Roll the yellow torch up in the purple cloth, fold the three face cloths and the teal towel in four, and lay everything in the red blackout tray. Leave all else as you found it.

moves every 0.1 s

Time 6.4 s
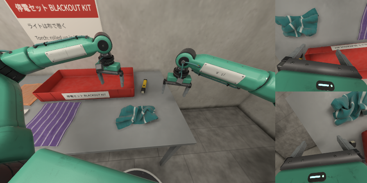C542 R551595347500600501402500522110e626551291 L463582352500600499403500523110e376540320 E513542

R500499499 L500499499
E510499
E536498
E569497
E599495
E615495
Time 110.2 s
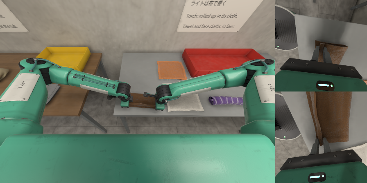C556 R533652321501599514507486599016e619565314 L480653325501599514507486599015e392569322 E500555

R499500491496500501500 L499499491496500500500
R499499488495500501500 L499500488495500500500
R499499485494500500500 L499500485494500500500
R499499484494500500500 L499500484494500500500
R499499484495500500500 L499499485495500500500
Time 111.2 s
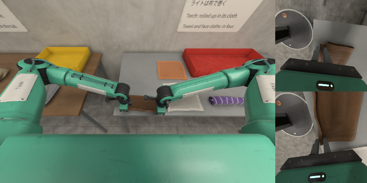C556 R532649309500600501507499600016e620564313 L479650313500600500507500600015e391569322 E500555

R499486496 L500486495
R500488495 L499487496
R500489496 L499489496
R500491497 L500491497
R499493498 L500493497
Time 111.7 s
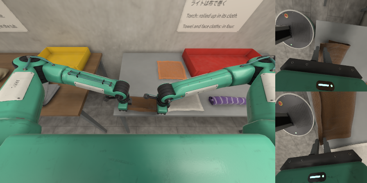C556 R532643308500600501507499600016e621561313 L479644312500600500507500600015e390566322 E500555

hold
hold
hold
hold
R500499499500500500496 L500499499500500500496
hold
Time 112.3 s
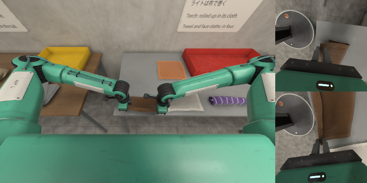C556 R532643308500600500507500600012e620561313 L479644312500600500507500600012e390566322 E500555

R500499499500500500497
L500500499500500499497
R500499499500500500497
L500499499500500500497
hold
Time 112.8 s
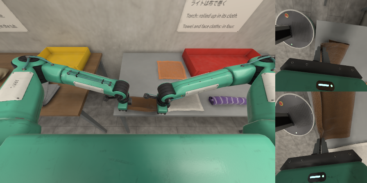C556 R532643308500600500507500600005e621561313 L479644312500600500507500600006e390566322 E500555

hold
hold
R500500499500500500505
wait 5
R500496504 L500497504
R500493509 L500494509e500492501
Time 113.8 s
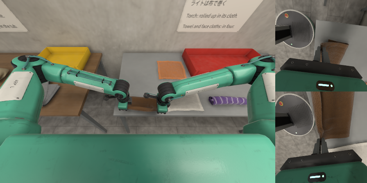C556 R532642309500600500507500600005e621561313 L479643313500600500507500600006e390566322 E500555

R501490515 L501490515
R501489519 L501488519
R501488521 L501487521
R501488521 L501488521
R502489521 L501489522
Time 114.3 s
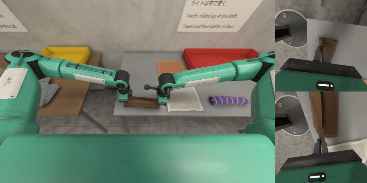C556 R533637318500600500507500600005e622557312 L480638323500600500507500600006e390561322 E500555

R502491522e501492501 L501491522
R502492523e498491501 L501492522
R501494523 L502494523
R501497522 L501496522
R501501519 L501500519
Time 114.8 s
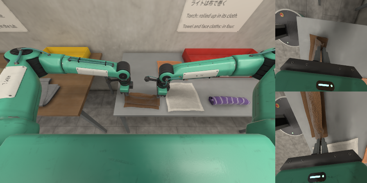C556 R534634331500600500507500600005e621553313 L481635335500600500507500600006e391559323 E500555

R500508506 L500508507
R499516493 L499516493
R499520485 L498520485501500500500e500510499
R499519485 L498520485e502508500
R499520485 L499520485e502510500
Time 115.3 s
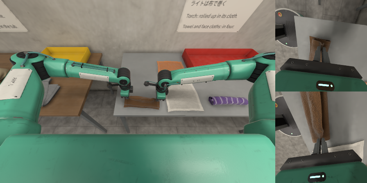C556 R533643328500600500507500600005e620558313 L480644332500600500507500600006e392562323 E500555

R499520485 L499520485
R498517486 L498518486
R498515487 L498515487
R499512489 L499512489
R500508492 L499509492
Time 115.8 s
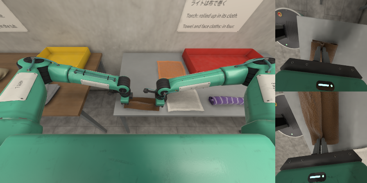C556 R533651322500600500507500600005e620564314 L480652326500600500507500600006e392568322 E500555

R500504495 L500504496
hold
hold
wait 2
R500493501 L500494501
R500487503 L500487503
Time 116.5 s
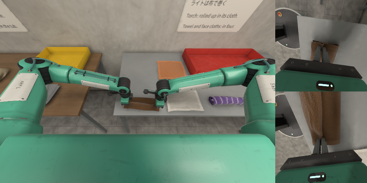C556 R533651322500600500507500600005e620564313 L480652326500600500507500600006e392569322 E500555

R500481505e503487500 L500480504
R501477506e502484500 L500476506
R501474508e502482500 L500475507
R501475510 L500475509
R500477513 L501477511
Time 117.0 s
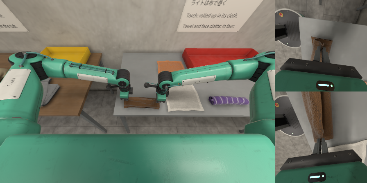C556 R533639326500600500507500600005e621556313 L480640330500600500507500600006e390562322 E500555

R501479515 L501478515
R501482518 L501482518
R501484521 L501484521e503490502
R501486522 L501486522e506491503
R502487523 L501487522e506493503
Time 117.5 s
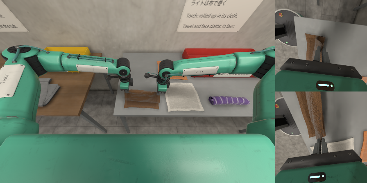C556 R534631335500600500507500600005e621551313 L481632339500600500507500600006e392556323 E500555

R502489523 L502489522e505494503
R501490523 L502489523
R501493522 L501492522
R501495520 L501495520
R501497516 L500498516
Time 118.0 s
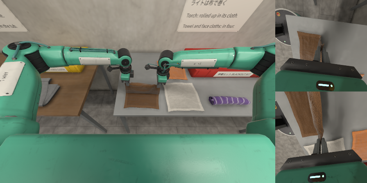C556 R535626347500600500507500600005e619550314 L482627351500600500507500600006e394554324 E500555

R501498511 L500499511
R500499505 L500499505
R500499501
hold
hold
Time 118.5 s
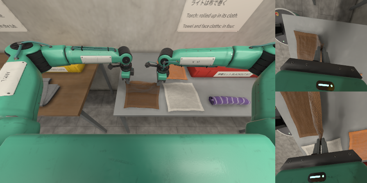C556 R535626351500600500507500600005e618550315 L482627355500600500507500600006e395554325 E500555

hold
hold
hold
hold
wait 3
R499501495502500500500 L500501495501500500500
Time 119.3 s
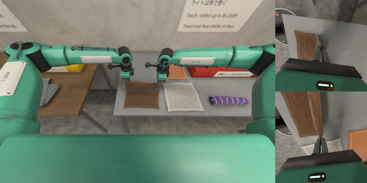C556 R535626351500600500507500600005e618550315 L482627355500600500507500600006e395554325 E500555

R499503490503500500500 L499503490503500500500
R499505485504500500500 L499505485504500500500
R498507483505500500500 L498507483505500499500
R498508482506500500500 L498508482506500499500
R499508481506500499500 L498509482506500500500
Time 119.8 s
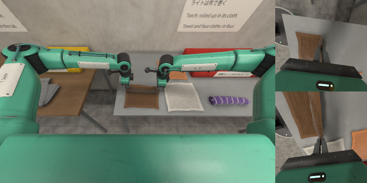C556 R534629345500600508507492599005e620551313 L481630348501600508507492599006e392556323 E500555

R499509481506500499500e501502499 L499509482506500500500e498502498
R498510482506500500500e501501500 L499510482506500500500e497501499
R498510483506500500500 L498510483506500499500
R499510483506500499500 L498510483506500499500
R499512483507500499500 L498512483506500500500
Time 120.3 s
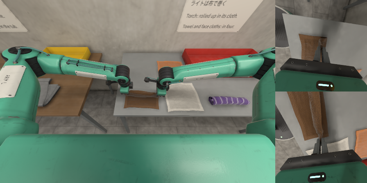C556 R534635336501598518507481598005e621553313 L481636339502598519507481598006e390558323 E500555

R498511484507500499500 L499512484506500500500
R499511484506500500500 L499512484506500500500
R499512484506500500500 L499511484507500499500
R499512484506500499500 L499512484506500499500
R499512485507500499500 L498513484506500500500
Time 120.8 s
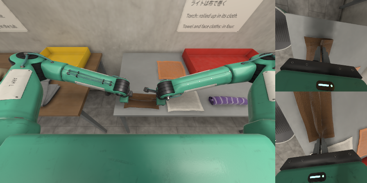C556 R533642328502596530507470595005e620559314 L480643331503595530507470595006e390564322 E500555

R499513486507500499500 L498513485506500500500
R499513486506500500500 L499513486506500500500
R499513486506500500500 L499512487506500500500
R499511488506500500500 L499511488505500500500
R500509491504500499500 L500509490504500499500
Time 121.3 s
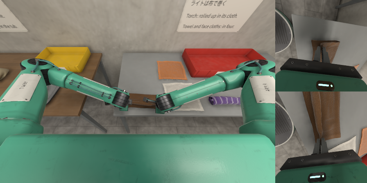C556 R533649321502592540507460591005e617568315 L480650325503592540507460592006e392571322 E500555

R500506493503500499500 L499506493503500500500
L499503496502500500500
hold
hold
L500499499
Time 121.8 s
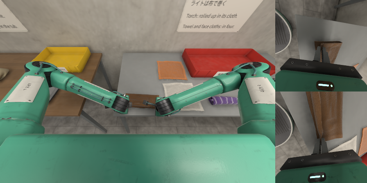C556 R533651320503591542506458590005e616570315 L480652323503591542507458590006e392573322 E500555

R500499499500500500540 L500499499500500500540
R500499499500500500540 L500498499500500500540
R500498499500500500531 L500497499500500500530
R499497499 L500496499
R499496499 L500496499e501494502
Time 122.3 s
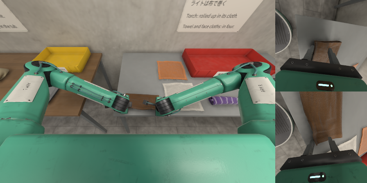C556 R532650320503591542507458590050e616570315 L480651323503591542507458590050e392573322 E500555

R500497499e499494502
Re499496501
hold
hold
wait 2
R499494497500500500496 L499491495
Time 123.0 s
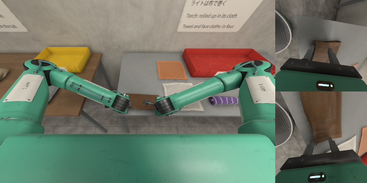C556 R533649320503591542506458590050e616568315 L480650323503591542507458590050e393571322 E500555

R500488494 L499483492500499500500
R501481492 L498479492498494498500
R502478492499500500500 L498480494495489497500
R507480499497500500500 L498485499493485496500
R513484506494499500500 L499490502493483495500
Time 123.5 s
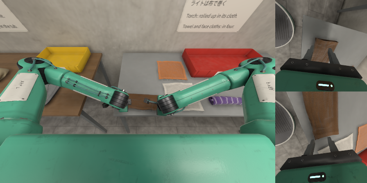C556 R534641317503591540506459591046e619563314 L479641320501593537493463593050e391569322 E500555

R517488511493499501497 L499494504493483495500
R517490513493499501500 L498496504492483495500
R517492513493499501500e520483483 L498497505492483495500
R517492514493499501500e518483484 L499497505493483495500e497502497
R518492514493499500500 L499497505493483495500e495501497
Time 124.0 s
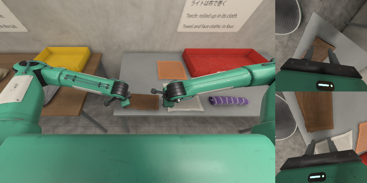C556 R542636323501596529505471595043e631554305 L478640323500597525464477590050e387570320 E500555

R518492514493499500500 L499497505493483495500
R517492514493499500500 L498497505493483495500
R517494515494499500500 L499498504493483496500
R517495516495499500500 L499499504494483495500
R517497517495500500500 L499499505494483495500
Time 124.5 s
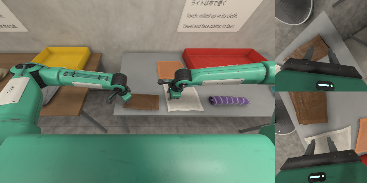C556 R552632332500599517503483599043e637549298 L478638326503599511434493575050e384572318 E500555

R516497518496500500500 L499500505494483495500
R516498518497499500500 L500500505495483496500
R516498518497499500500 L499501504496482496500
R516498517496499500500 L499501504496482496500
R516498517496499500500 L499503504496482496500e494506495
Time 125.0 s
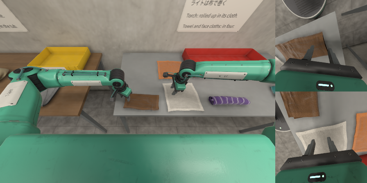C556 R561632342500600509502491600043e639549295 L478639329508600504413505550050e381576315 E500555

R516499517497499500500 L500503504496482496500e495504496
R516499518497500499500 L500503504496482496500
R516498517497500499500 L500503504496482496500
R515498516497499500500e496497504 L499503504496483496500
R514498515497499500500 L499502504497485496500
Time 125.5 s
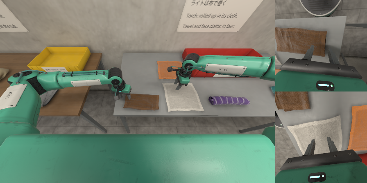C556 R570631351500600503501497600043e640548294 L478641332514599500403514518050e379579312 E500555

R510498511 L499501502498489497500
R507498507499500500500 L500501501499492498500
R504499503 L500500500499496499500
R501499501
L500499499500500500500
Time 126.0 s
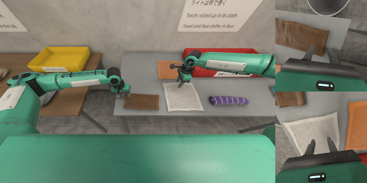C556 R573631355500600500500500600043e639548295 L478641333518598499402518505050e378580311 E500555

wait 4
R499498499
hold
R499499499
hold
hold
L500507500500500501496
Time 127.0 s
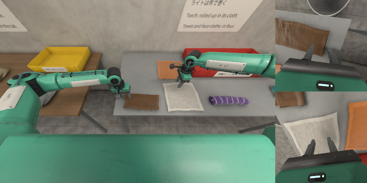C556 R573631355500600500500500600043e639548295 L478641333517598499402517505050e378580311 E500555

L501514501500500502500
L502518501500501503500
L502518501501501503500
L502518501501501503500e509505504
L502517501501501503496e508504504
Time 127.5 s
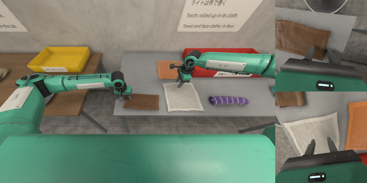C556 R573631355500600500500500600043e639548295 L479650333513599499401513507046e382584313 E500555

L501512500
L500507500
L499504500
L499504499
L499504498
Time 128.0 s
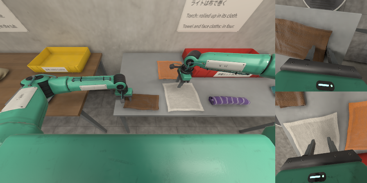C556 R573631355500600500500500600043e639548295 L479655334511599500401511507041e384586313 E500555

L500504498500500500497
L499503499500500500509
L499502499
hold
hold
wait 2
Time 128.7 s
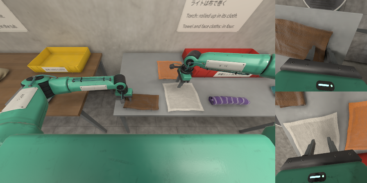C556 R573631356500600501500499600043e639548295 L479656334511599500401511507040e384586313 E500555

L499502499500500500497
hold
L499502499500500500497
hold
L498502499500500501497
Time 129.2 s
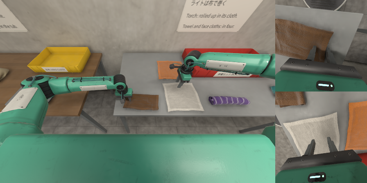C556 R573631356500600500500500600043e639548295 L479656334512599500401512507035e383586313 E500555

hold
L499502499500500501497
hold
L498502499500499500497
hold
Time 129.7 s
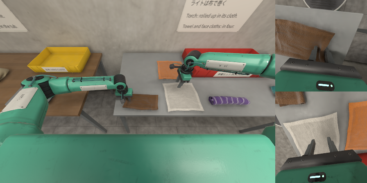C556 R573631356500600501500499600043e639548295 L480656334512599500401512508026e383586313 E500555

L498502499500500501497
hold
L498502499500500501497
hold
L498503499500500501497
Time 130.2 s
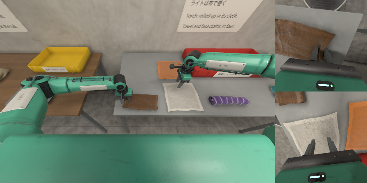C556 R573631356500600501500499600043e639548295 L479656334512599500401512507021e383586313 E500555

hold
L498502499500500501497
hold
L498503499500500500497
hold
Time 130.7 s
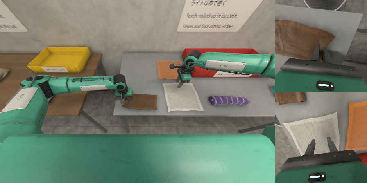C556 R573631356500600501500500600043e639548295 L479655334512599500401512507015e383586313 E500555

hold
hold
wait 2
L498502499500500501496
L498501499
L498502499500500501496
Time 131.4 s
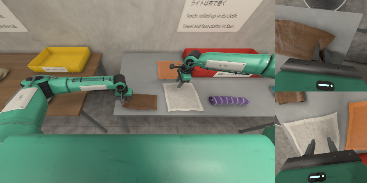C556 R573631356500600500500500600043e639548295 L479655334512599500401512508013e383586313 E500555

L499502499
hold
hold
L499502499500499500497
hold
L498502499500500501497
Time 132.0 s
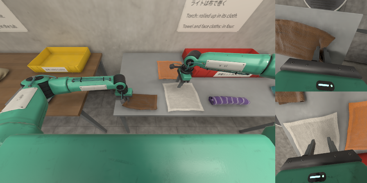C556 R573631356500600501500499600043e639548295 L479655334512599500401512507012e383586313 E500555

hold
L499502499
hold
L501498499
L505492499500500502500
L511485498500500504497
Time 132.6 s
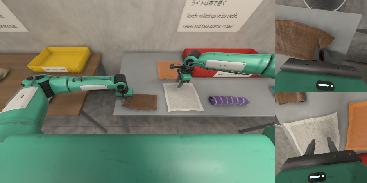C556 R573631356500600500500500600043e639548295 L480655334511599500401511507011e385586314 E500555

L516479498500500505500
L518476498501500505497
L518476498501500506500e526486518
L518477497500500506500
L518479498500500506500
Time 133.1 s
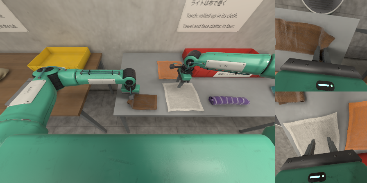C556 R573631355500600500500500600043e639548295 L488644333501600500400501507011e397580322 E500555

L518481498500500506500
L518483498501500506500
L518486497501500506500
L518488498500500506500
L518490498500500505500
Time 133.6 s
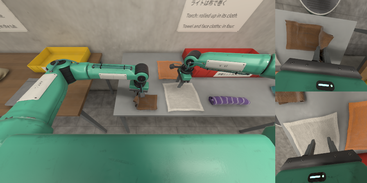C556 R573631355500600500500500600043e639548295 L499635332489599501401489507010e412575329 E500555

L518493498501500505500
L513496498501500504500
L506498498
hold
L498499499500500500500
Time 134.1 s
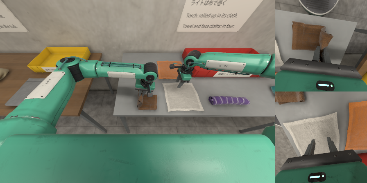C556 R573631355500600500500500600043e639548295 L505633332484599501402483507010e421574331 E500555

hold
hold
L500500499
L503500499500500501500
L510500498500500503500
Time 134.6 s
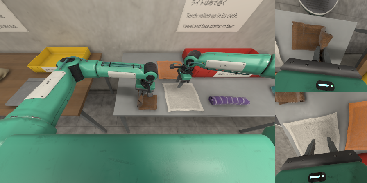C556 R573631355500600500500500600043e639548295 L505633332483599501402483507010e422574331 E500555

L516501498501500505500e528495504
L518504498501500506500
L518506498501500506500
L518509497500500506500e531501500
L518511497500500506500e533494500
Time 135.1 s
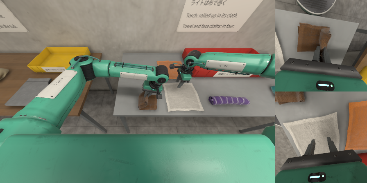C556 R573631355500600500500500600043e639548295 L515636331473596502404473507010e437573332 E500555

L517513498501500505500e533491500
L518515498501500505500
L518516498501500506500
L517517498500500505500
L515516498500500505500
